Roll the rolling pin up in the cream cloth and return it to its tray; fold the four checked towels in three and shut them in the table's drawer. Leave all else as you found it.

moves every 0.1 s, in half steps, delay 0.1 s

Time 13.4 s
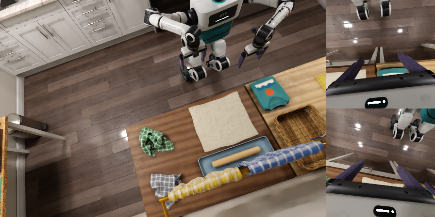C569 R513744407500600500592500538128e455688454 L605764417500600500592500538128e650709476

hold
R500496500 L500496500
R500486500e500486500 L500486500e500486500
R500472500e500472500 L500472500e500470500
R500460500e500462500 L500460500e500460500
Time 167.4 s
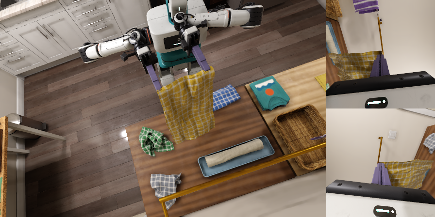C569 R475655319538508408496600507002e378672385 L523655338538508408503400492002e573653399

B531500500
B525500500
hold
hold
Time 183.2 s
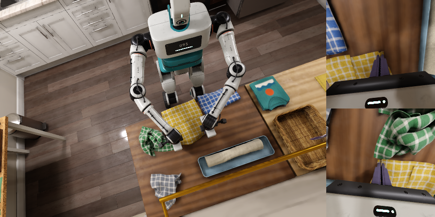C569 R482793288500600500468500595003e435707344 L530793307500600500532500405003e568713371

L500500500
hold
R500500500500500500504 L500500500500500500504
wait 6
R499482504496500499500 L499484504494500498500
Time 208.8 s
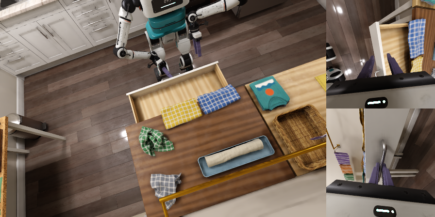C569 R473816424561518423493598517012e382753452 L526778450516587453527450418048e587701493

B496500500
B490500500
B488500500
hold
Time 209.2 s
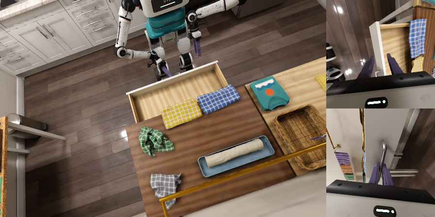C569 R472816428561518423493598517012e381753455 L525778454516587453527450418048e586701497

hold
hold
hold
hold
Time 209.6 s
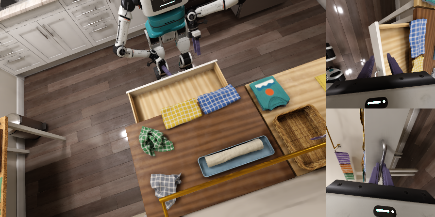C569 R472816428561518423493598517012e381753456 L525778454516587453527450418048e586701497

R498498506500500500500
R497498509
R495498515
R494498519
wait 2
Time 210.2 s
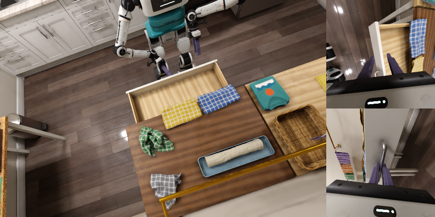C569 R472816429561518423494598517012e381753456 L525779454516587453527450418048e586701497

hold
R498498506
R502498494499500502510
R503498492
hold
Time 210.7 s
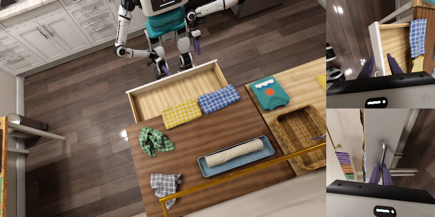C569 R472816429561518423494598517012e381753456 L525778454516587453527450418048e586701497

R503498492
R501500496500500500520
R500500500
hold
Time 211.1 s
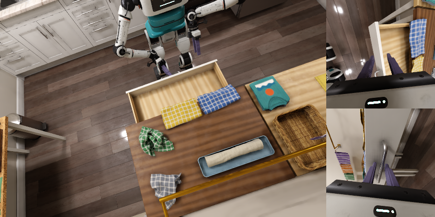C569 R472815427561517423493598517042e381753456 L525778454516587453527450418048e586701497

hold
R499500504503500503500
R485502518511498512500
R471500536520498522500
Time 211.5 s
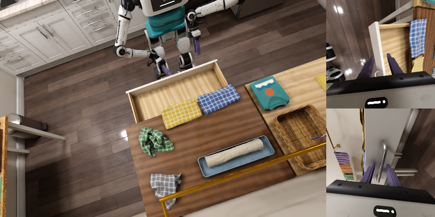C569 R471816429561523424489597520042e379752455 L525778454516587453527450418048e586701497

R465496547523498527500e461460491
R468488544523498527500 L500500500500500500503
R480478527524500523500 L503498497496500499500
R494470511525504519500 L507494492492500497504
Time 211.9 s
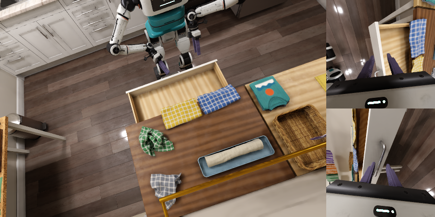C569 R464813438554547430471588537042e371743453 L525778454516586452527449418048e586701497

R504456501524506517500 L513492487491500497500
R506446500524506517500 L517492481491500497500
R510440501524506517500e517458462 L520490477491500497500
R512440502524506517500 L523490476491500497503
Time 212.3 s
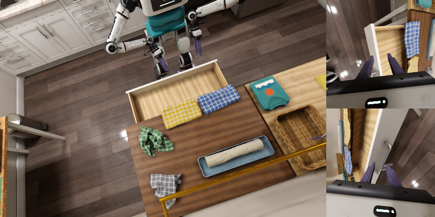C569 R466802438544565439462576553042e372735447 L528776450518582446526443422052e588701499

R514448503525506519500 L526492475492498497500
R515454501523506519505 L526494473491498497500
R523460493512508508500 L526496473491500497500
R533464484498510499510 L528498474491502497504
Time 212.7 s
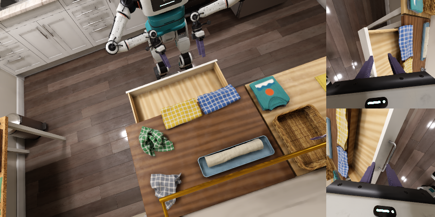C569 R470791438534578447457563565047e380728439 L534775444520578441525437426055e590701502

R545466469493510496500 L531500471489500496500
R557466456491510495504 L536504470489500496500
R567470447491510495500e567492477 L537506466488500498500
R573470442491508495505 L540506465488500498504e512502521
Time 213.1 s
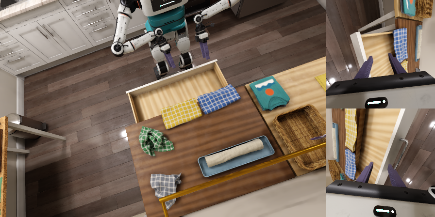C569 R482784429532573440465568564056e393727435 L542776437522572434523431432059e593703507

R574474439491508497500 L540508463491500497500
R572478438491508495504 L539508460491500497500
R568484437493510496500 L537510460489500496500
R563488439491510495503 L536508457489500496504
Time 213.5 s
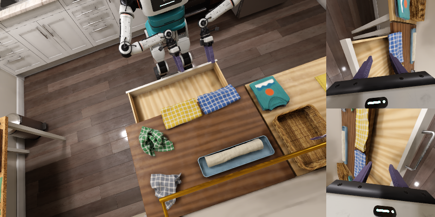C569 R497779416530569434471572563065e408726433 L550778429524566429521425437063e595704510

R560496442489506494500 L533510452489500496500
R556504443487504494503 L532514450489500496503
R552512442485504495500 L533518448489500496500e495510490
R549520443485506495500 L533522446489500496503
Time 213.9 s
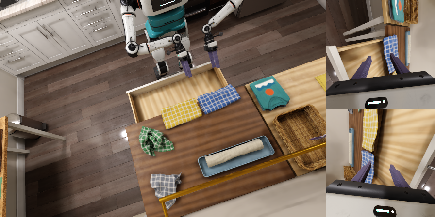C569 R510779403529562427477579557071e418728434 L558781418526559424519420444070e594707509

R547528442487506495500e547512512 L532526443489500496500
R548534440487504494505 L531528441490500499503
R546538440487504494500 L532530437490500499500
R540542444487504495500 L529530440491502497500
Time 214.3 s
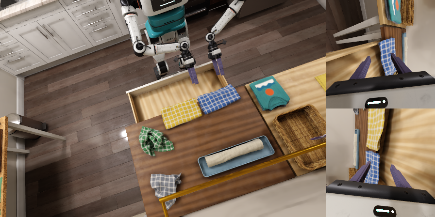C569 R521786390527554420483584551076e429732437 L565787405527553420517415450076e591712505

R524528466 L519520464492502497500
R508510490496500499500 L506506489496500499500
hold
hold
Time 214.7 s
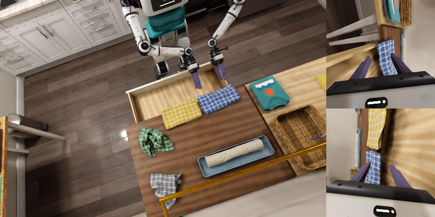C569 R524789386527550418484587547076e434734440 L567789400528550418516413453076e590715504

hold
L500500500
R505504487 L504502489
R512510466 L511510468
R517514451 L514516454500500500503e480504472
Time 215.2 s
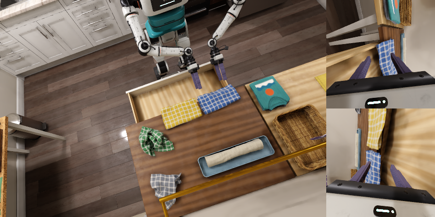C569 R525790384527550418484587547076e435734440 L568790399528550418516413453076e589716502

R519516445 L514516452
R519514445 L516514453500500500504
R518514447 L516516453
R518514447 L516516453
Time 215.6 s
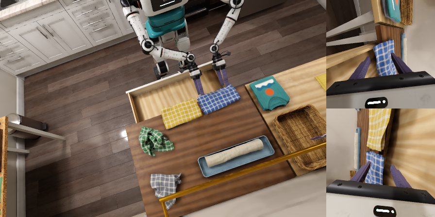C569 R528793372527550418484587547076e442735443 L572793388528550418516413453080e584718496

R518514447 L514514452
R514510460500498500494 L512510466500500500494
R505502485 L504502489
R499496502 L499494504
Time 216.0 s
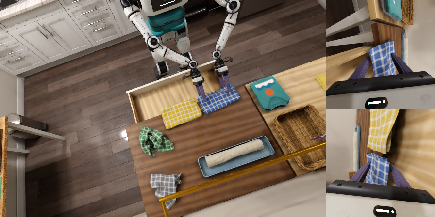C569 R532796362527550418484587547076e450734448 L574796380528550418516413453080e580720492

R498492506 L497492508
R498494506 L497494508500500500494
R498494506500500500494 L497496508
R498494506 L499496508500500500494
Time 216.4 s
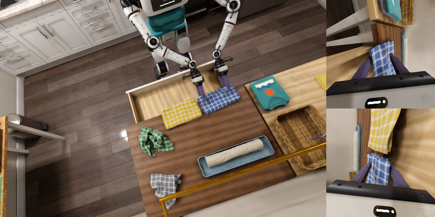C569 R531795364528550418484587547064e447734446 L574795381528550418516413453068e581719493

R499494504500500500494 L497496509
R499494504e496492492 L497494509500500500494
R496494505500502500494 L497494508
R497494508 L497496508500500500494
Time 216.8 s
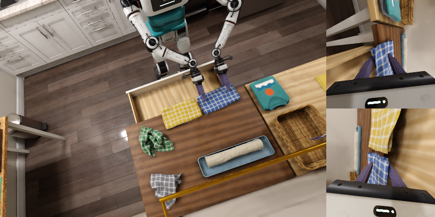C569 R531793365527550418484587547052e446733445 L573794383528550418516413453056e582718495

R499494508500500500494 L497498509e504492501
R498494506 L497498509500500500494
R497496503500500500494
R500498500 L501500503500500500494
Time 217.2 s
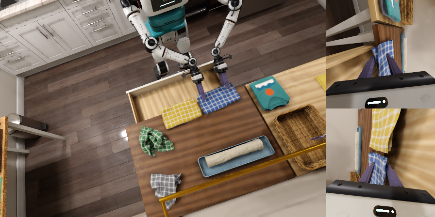C569 R530792366527550418484587547040e445733444 L572793385528550418516413453044e583717495

R501500498500500500494
L500502500500500500494
R499500502500500500494
L498500499500500500494
